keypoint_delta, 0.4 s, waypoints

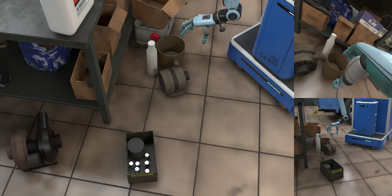R 203 1369 1354, -28 96 -2, -92 -26 29, 107, tips 18 -4 148, 25 120 149, 5 120 149, -15 120 145, -32 80 131. Camera 1604, -3 82 57, 100 4 0

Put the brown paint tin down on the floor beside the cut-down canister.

R501498500499499499499500499t500500500i501500500m500500500r500500500l501500500
